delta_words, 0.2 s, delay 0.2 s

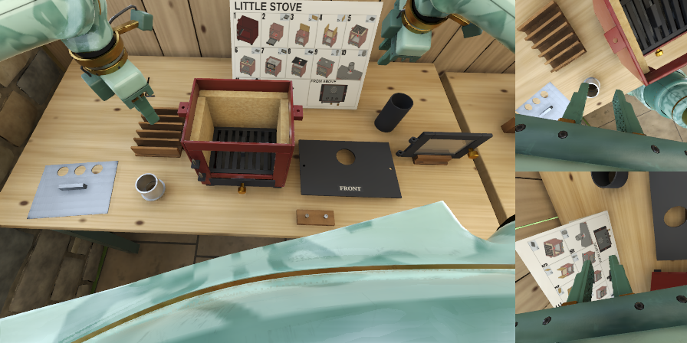R 279 362 470, 3 91 42, -9 42 -90, 23. L -219 373 318, 5 100 5, 69 0 -72, 36. Base. Head -14 64. Camera 654, 0 90 44, 100 0 0

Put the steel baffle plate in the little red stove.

R right 0 L left 59 down 18 near 7 tipaway 3 ccw 31 tipright 2 B500500500
